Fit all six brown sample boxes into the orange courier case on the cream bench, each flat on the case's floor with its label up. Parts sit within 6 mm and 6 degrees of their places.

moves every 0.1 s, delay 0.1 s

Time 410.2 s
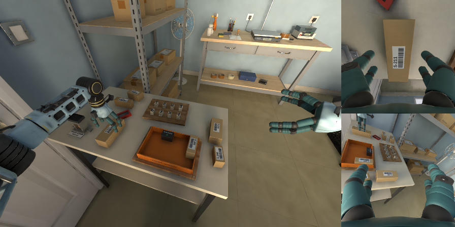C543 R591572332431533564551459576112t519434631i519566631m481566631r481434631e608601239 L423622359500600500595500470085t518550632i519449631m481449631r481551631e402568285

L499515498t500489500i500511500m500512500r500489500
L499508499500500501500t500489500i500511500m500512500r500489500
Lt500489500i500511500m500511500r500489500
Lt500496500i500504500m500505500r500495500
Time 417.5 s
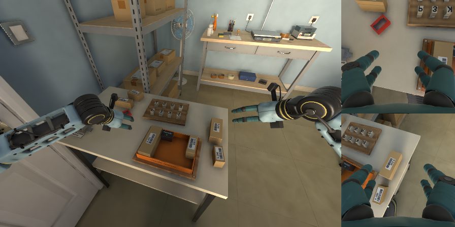C543 R575591344481578560598515511099t519442631i519557631m481557631r481442631e620582251 L444606350501582557599508486074t519545631i519455631m481456631r481545631e386569268

R458551518487524500500e460531550
R463548524480518497500e449526560 L499499499
R474539529471511496500e447511566
R484529530466505496500e451491565
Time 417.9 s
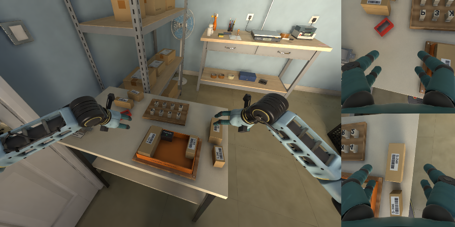C543 R563607349495586550596517479099t519442631i519557631m481557631r481442631e608590266 L442605350500581559599509487074t519545631i519455631m481456631r481545631e385569267

R492520527466501498500e458477558
R496514523470500500500e464470549
R498509517477499500500e471474536
R499505511485499501500
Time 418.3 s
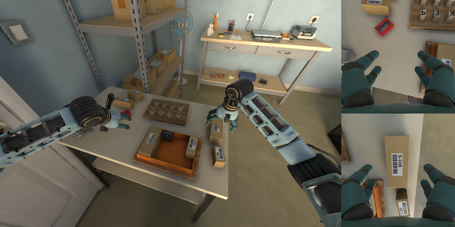C543 R559617358500599514595504470099t519442631i519557631m481557631r481442631e594585286 L442606350500581559599509488074t519545631i519455631m481456631r481545631e385569266

R499502505492499500500
R499500501
R499499499500500500500
R500499499
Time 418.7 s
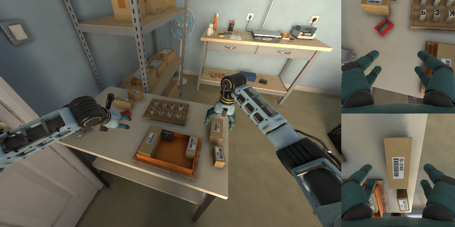C543 R559618361500600500596500471099t519442631i519557631m481557631r481442631e588580292 L442605350500581559599509487074t519545631i519455631m481456631r481545631e385568266

hold
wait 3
R501499499
hold
hold
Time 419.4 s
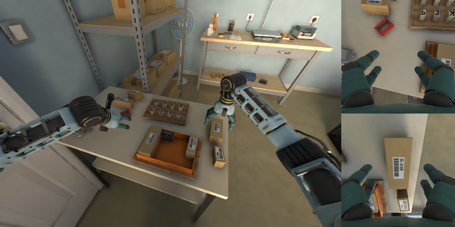C543 R559618361500600500596500471099t519442631i519557631m481557631r481442631e588580292 L442605350500581559599509487074t519545631i519455631m481456631r481545631e385569266

hold
R501510499t500506500i500494500m500494500r500505500
R501519500t500513500i500488500m500488500r500511500
R501526499i500488500m500488500r500511500
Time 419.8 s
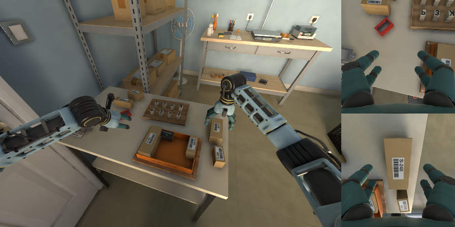C543 R559620361500600500596500471093t519445631i519555631m481555631r481444631e588581292 L442605350500581559599509487074t519545631i519455631m481456631r481545631e385569266

R500523499t500512500i500488500m500488500r500511500
R500515499t500512500i500488500m500488500r500511500
R500507499500500501500t500512500i500488500m500488500r500511500
Rt500505500i500489500m500489500r500511500
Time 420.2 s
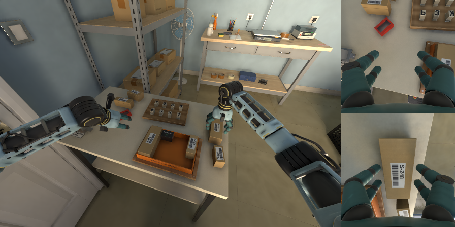C543 R559627361500600500596500471063t519461631i519540631m481540631r481458632e588583291 L442605350500581559599509487074t519545631i519455631m481456631r481545631e385569266

Rt500500501i500495500m500495500r500509500
R500499499500500500500t500499500i500501500m500501500r500505500
Rt500505499i500495499m500495499r500505499
Rt500512498i500484497m500484497r500515497
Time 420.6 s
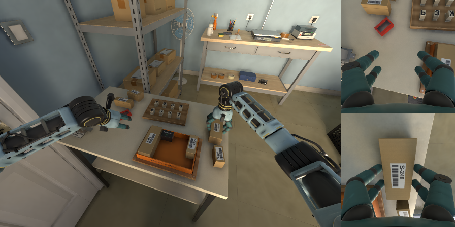C543 R559627361499600500596500471057t519463631i519537631m481537631r481464632e588583291 L442605350500581559599509487074t519545631i519455631m481456631r481545631e385569266

Rt500517496i500474494m500474494r500524494
Rt500517497i500473494m500473494r500526494
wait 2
R500491499
R500480499
R500460498
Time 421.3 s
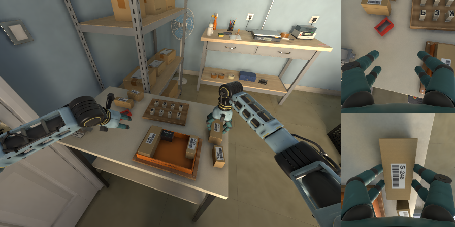C543 R559627361500600500596500471053t519466631i519535631m481535631r481466631e588583291 L442605350500581559599509487074t519545631i519455631m481456631r481545631e385568266

R496446495500497500500e504476509
R484449486500486500500e508472508
R470463476500474500500e511473505
R459480467500465500500e511476503
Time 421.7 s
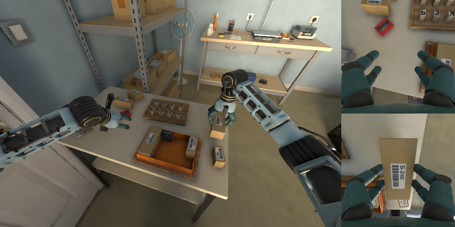C543 R557612360499600500597501475053t519466631i519535631m481535631r481466631e590577293 L442605350500581559599509487074t519545631i519455631m481456631r481545631e385569266

R454491463499461500500e508480502
R452497461499459500500e501486504
R452499461498459500500e497485506
R451500461498459501500e492491507
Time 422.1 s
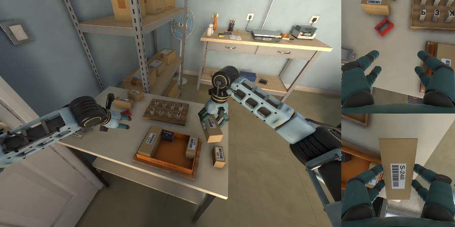C543 R543608349501600501599499516053t519466631i519535631m481535631r481466631e593570293 L442605350500581559599509487074t519545631i519455631m481456631r481545631e385569266

R451499461498459501500
R451499461499458501500
R452499462499458501500e482492511
R452499463499459501500e479491512
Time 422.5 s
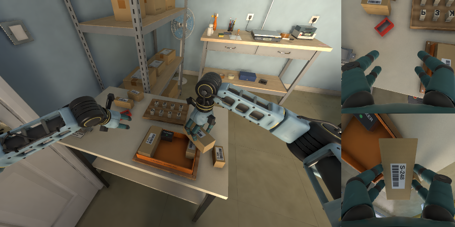C543 R527608336500600500580500560053t519466631i519535631m481535631r481466631e590568296 L442605350500581559599509487074t519545631i519455631m481456631r481545631e385569266

R454499464499461501500
R460501467499466501500
R467503473500471501500
R478506481500481501500
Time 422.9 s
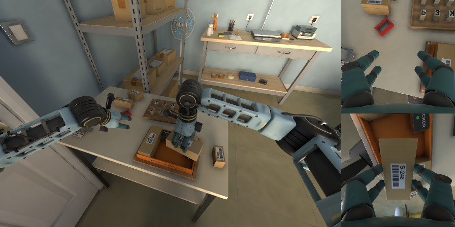C543 R512608325500600499546500589053t519466631i519535631m481535631r481466631e583566299 L442605350500581559599509487074t519545631i519455631m481456631r481545631e385569267

R487509489500489501500
hold
R499504498
hold
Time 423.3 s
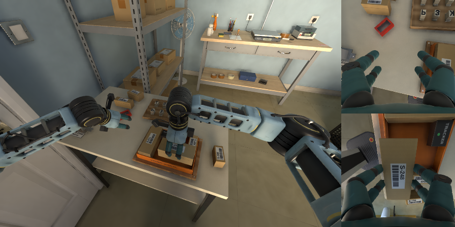C543 R506610320500600499529501596053t519466631i519535631m481535631r481466631e579567301 L442605350500581559599509487074t519545631i519455631m481456631r481545631e385569267

hold
hold
R501507498500499500500
R501514499
R501515501
